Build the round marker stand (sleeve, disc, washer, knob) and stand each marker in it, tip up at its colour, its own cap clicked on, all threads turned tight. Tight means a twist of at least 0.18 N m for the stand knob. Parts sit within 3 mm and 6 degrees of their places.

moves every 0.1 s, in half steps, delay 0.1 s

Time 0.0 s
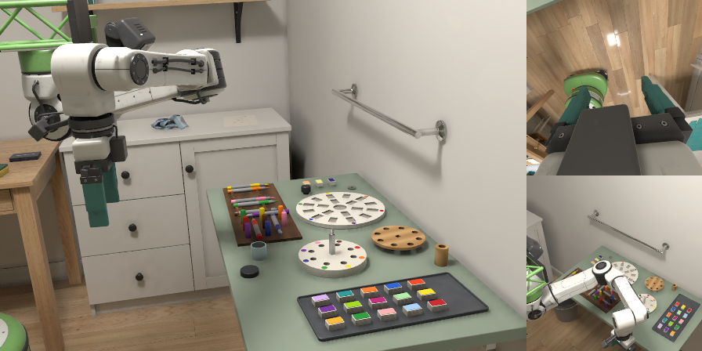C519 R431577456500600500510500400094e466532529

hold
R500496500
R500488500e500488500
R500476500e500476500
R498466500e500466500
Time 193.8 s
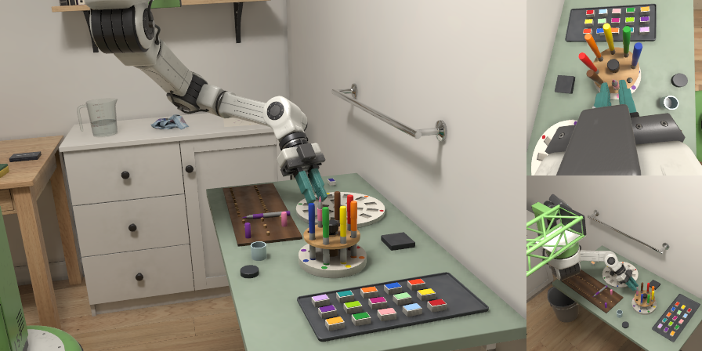C519 R525603536531576442412500453019e446549626

R468510569533446526500
R468528575533442530500
R466538575529442533500
R460546572526442537500
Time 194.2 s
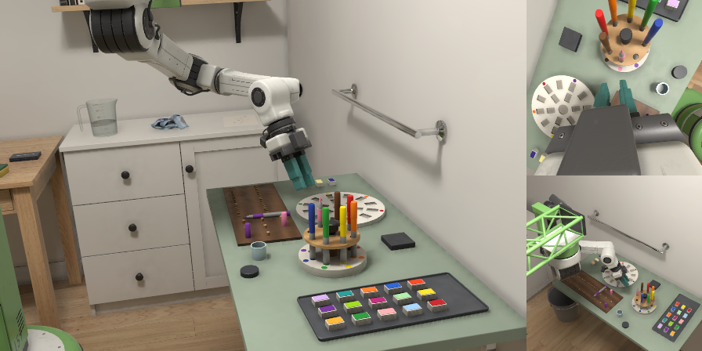C519 R518605551531592475437500422023e447544629

R458554570522444541500
R457562566518446542500
R462564554512454536500
R474558533507470525500
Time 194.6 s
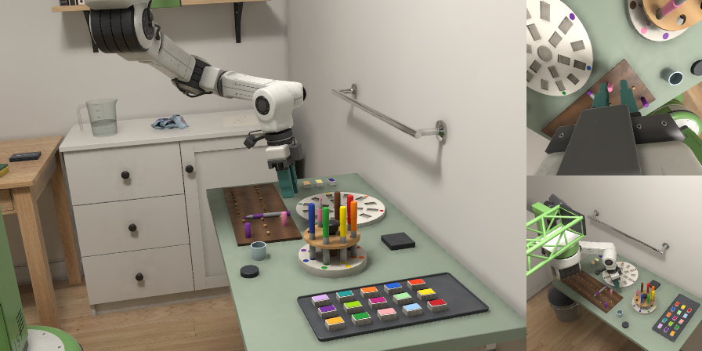C519 R510617565508600497473500404023e449547627

R486542517504484515500
R495520506
hold
hold
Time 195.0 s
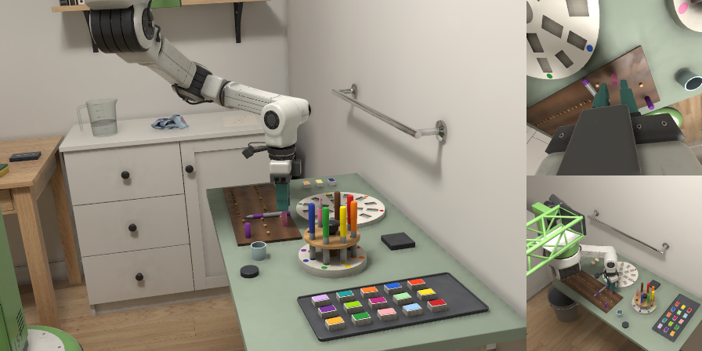C519 R507624569500600500484500401023e449550625

hold
R500514500
R500530500
R500536500498500500500
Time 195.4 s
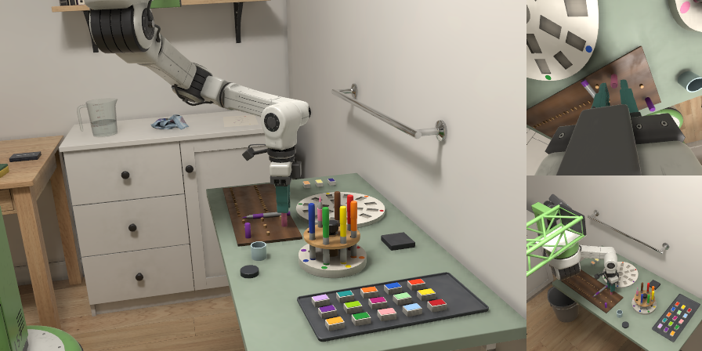C519 R507628569499600500483500401023e449551624

R500532500
R500520500
hold
hold
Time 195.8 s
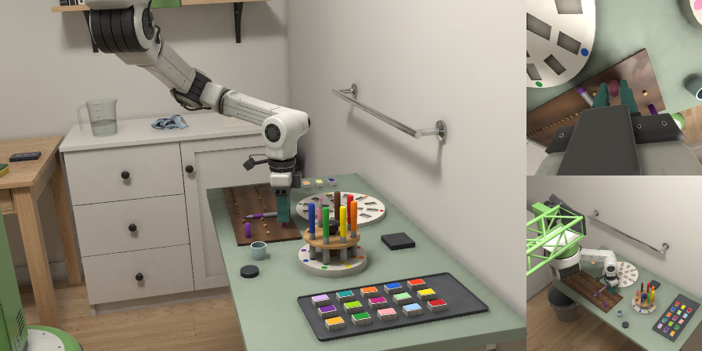C519 R507632569500600500483499401023e448554623

R500498500500500500477
hold
hold
hold
hold
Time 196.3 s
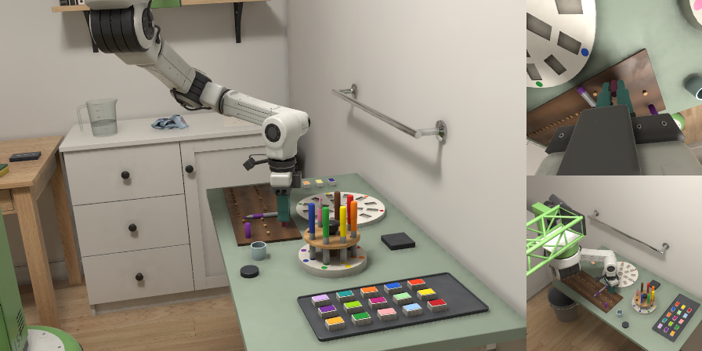C519 R507632569500600499483499401013e448554623

hold
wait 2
R500472498500502500500e509482507
R505444490500508500500
R515424469500524500500
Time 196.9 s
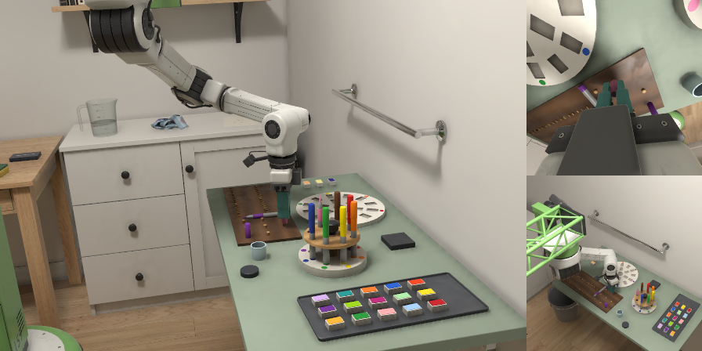C519 R508626568500600500481500402013e450550625

R526414448500540500500
R536414431500554500500
R540418424500562500500
R541424416500566500500e605448463
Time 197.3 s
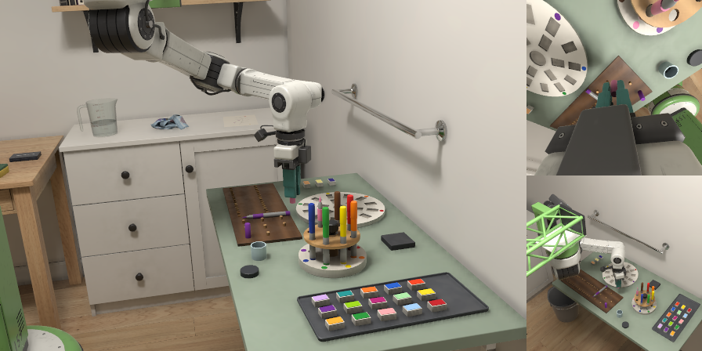C519 R515608555500600500446500416013e467541622

R543432414500568500500e601448455
R543442416500568500500e592456446
R541456422500562498500e578466444
R531486439498548498500e553486453
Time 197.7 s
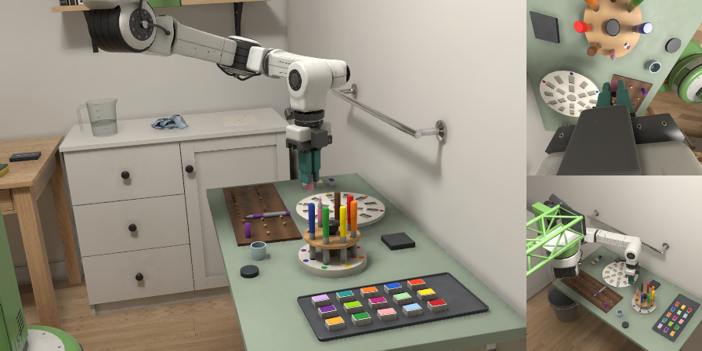C519 R524595537500600500412500452013e488531611

R520510460498530500500e532500467
R510512483500514500500e514504483
hold
R498500500
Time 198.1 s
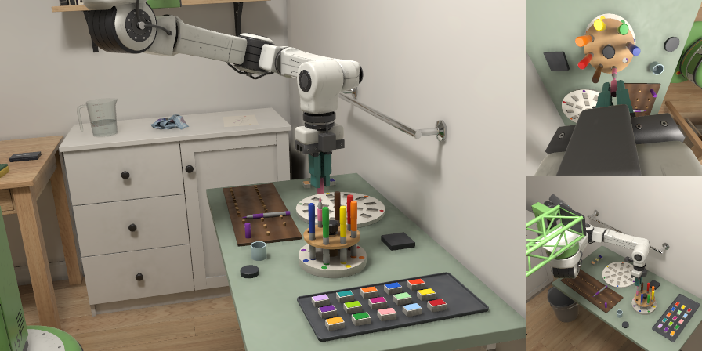C519 R527597531500600500406500465013e492531606

hold
hold
hold
R500504502
R498512502
